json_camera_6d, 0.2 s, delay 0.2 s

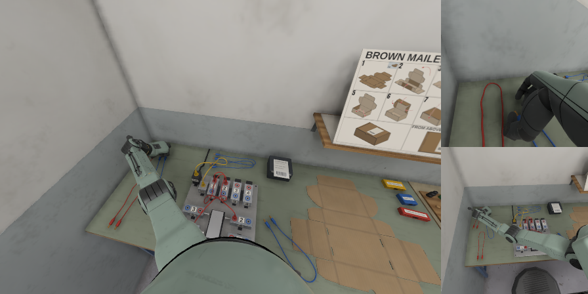R -375 43 990, -21 46 86, 80 -43 42, 21, tips 23 29 129, 23 84 131, 8 52 90, -13 49 79. Base. Head 7 46. Camera 755, 0 -70 -72
{"arm": {"position": [-0.375, 0.043, 0.990], "rotation": [-0.569, -0.774, 0.279, 0.796, -0.432, 0.425], "gripper": 0.021, "thumb": [0.023, 0.029, 0.129], "index": [0.023, 0.084, 0.131], "middle": [0.008, 0.052, 0.090], "ring": [-0.013, 0.049, 0.079]}, "base": [0.000, 0.000, 0.000], "head": [0.115, 0.801]}

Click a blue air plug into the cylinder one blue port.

{"arm": {"position": [-0.376, 0.062, 0.990], "rotation": [-0.569, -0.775, 0.276, 0.795, -0.433, 0.425], "gripper": 0.021, "thumb": [0.023, 0.029, 0.129], "index": [0.023, 0.084, 0.131], "middle": [0.007, 0.052, 0.089], "ring": [-0.013, 0.049, 0.079]}, "base": [0.000, 0.000, 0.000], "head": [0.115, 0.802]}
